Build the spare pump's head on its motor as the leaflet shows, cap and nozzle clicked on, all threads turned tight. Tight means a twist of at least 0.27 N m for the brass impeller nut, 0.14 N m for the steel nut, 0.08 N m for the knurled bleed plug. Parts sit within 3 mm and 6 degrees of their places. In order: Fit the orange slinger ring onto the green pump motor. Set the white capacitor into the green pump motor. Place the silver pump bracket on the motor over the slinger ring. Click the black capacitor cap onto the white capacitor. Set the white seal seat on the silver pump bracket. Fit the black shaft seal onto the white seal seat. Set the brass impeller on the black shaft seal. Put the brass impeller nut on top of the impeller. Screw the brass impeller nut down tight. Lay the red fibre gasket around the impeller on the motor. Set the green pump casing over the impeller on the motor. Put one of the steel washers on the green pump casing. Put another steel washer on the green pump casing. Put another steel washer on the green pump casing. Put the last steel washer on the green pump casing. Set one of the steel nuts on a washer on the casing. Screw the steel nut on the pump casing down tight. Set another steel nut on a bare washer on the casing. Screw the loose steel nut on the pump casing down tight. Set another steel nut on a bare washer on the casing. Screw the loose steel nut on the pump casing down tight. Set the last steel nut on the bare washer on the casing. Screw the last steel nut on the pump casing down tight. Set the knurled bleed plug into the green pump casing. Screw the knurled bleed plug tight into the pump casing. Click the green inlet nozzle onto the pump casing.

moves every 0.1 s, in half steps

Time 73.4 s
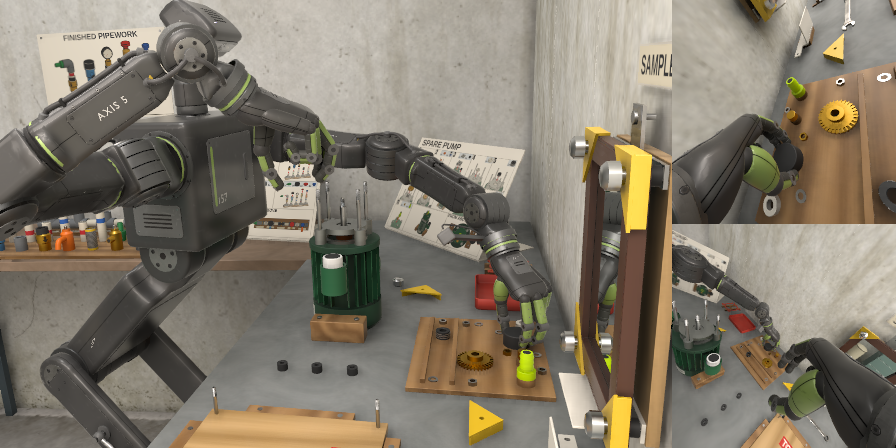C514 R486536458508597523596486524043t515518624i524575625m506576626r490540566l478540560e396532426 L573614492500600501458499591037t515480624i524428625m506427625r490460561l479461555e526547577

Lt504466488r500500497l500500498
Lt504465488i497518495m500517494l500500498
L498490504t504464487r500499497l500499498
L498478504t504463487i497519495m499518494l500499498
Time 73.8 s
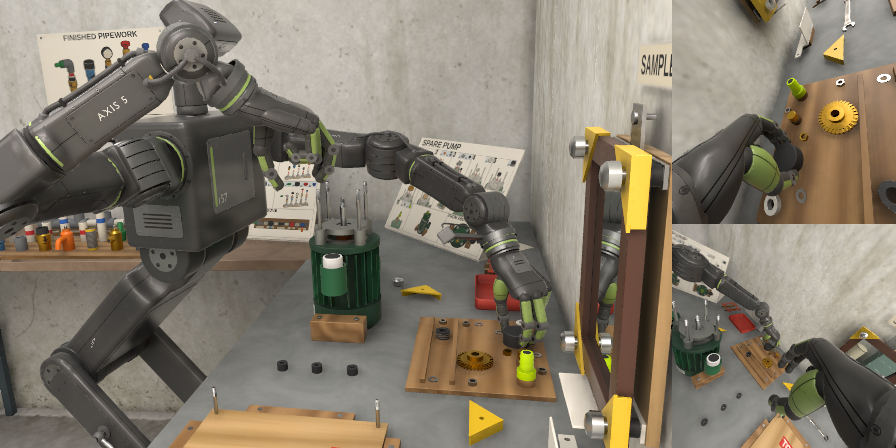C514 R486536458508597523596486524043t515518624i524575625m506576626r490540566l478540560e396532426 L573613492500600501458499591037t515480624i524428625m506427625r490460559l479460553e526547577

L490458505498506500500t504462486i498520494m499519493
L472436506498514500500r500499499l500499499
Re502500500 L451422511500526500500t505461485l500499499e514448537
L427416514500542500500t505460485i497521494m500520493r500499499e514450541
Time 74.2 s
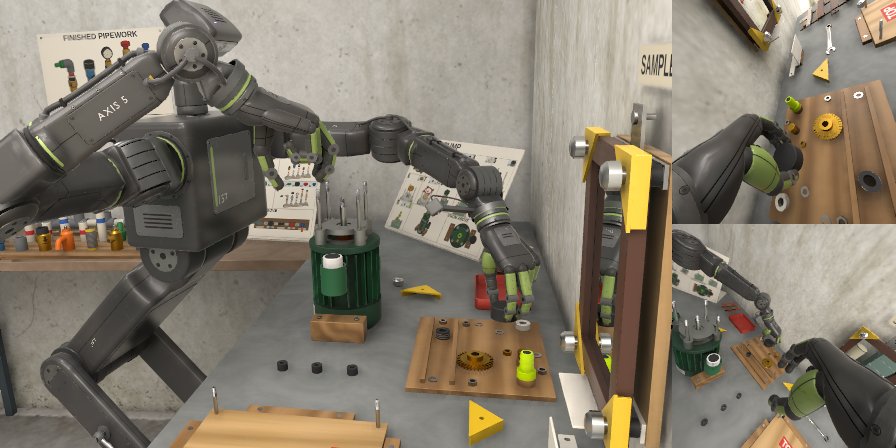C514 R486536458508597523596486524043t515518624i524575625m506576626r490540566l478540560e396532426 L566599493501600501471500596037t515479624i525428625m505427625r490459557l478459551e528539583

L415418517500554502500t505457482i497523493m500521492r499499499l500499499e510462540
L411418517500562502500r499498499e506476534
L409416515500566500500
L409420515500570500500
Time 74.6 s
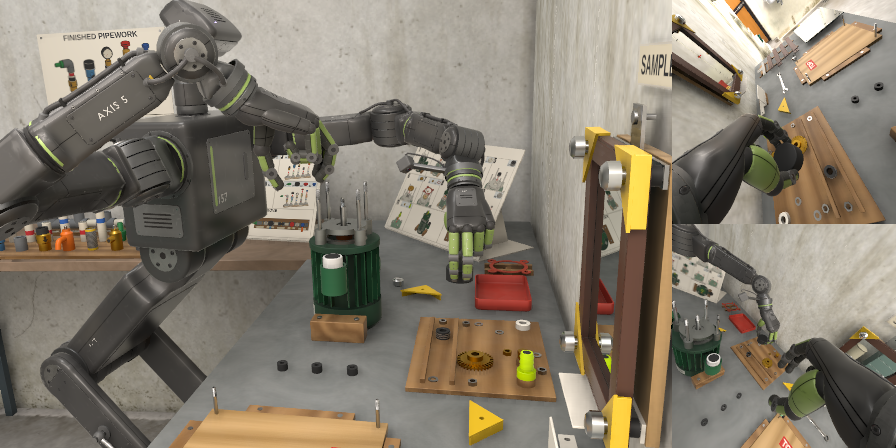C514 R486536458508597523596486524043t515518624i524575625m506576626r490540566l478540560e396532426 L547582497501600500517500599037t515479624i525428625m506427625r490457556l478458551e530532591

L407424517500574502500
L403434517500574502500e495484488
L395448518500574502500
L387462518502574502500
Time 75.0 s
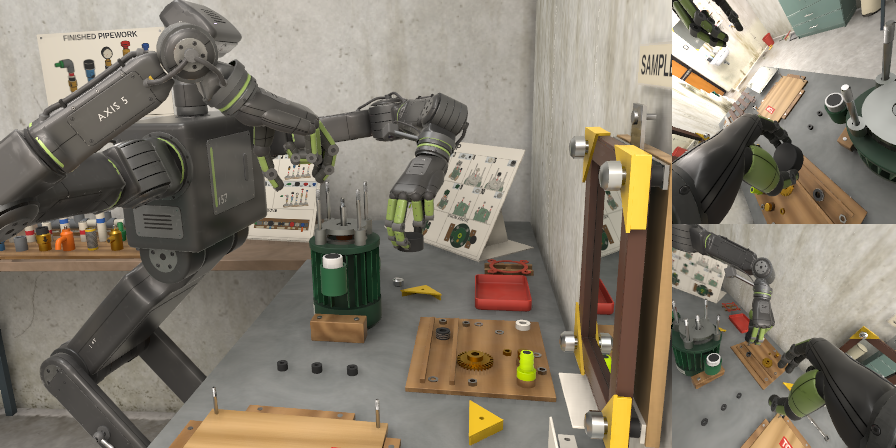C514 R486536458508597523596486524043t515518624i524575625m506576626r490540566l478540560e396532426 L529570500501600500560500580037t515479624i525428625m506427625r490457556l478458551e530529590

L383478520500570502500e495498476
L379492521500566502500
L391500520500554500500
L407504517500542500500
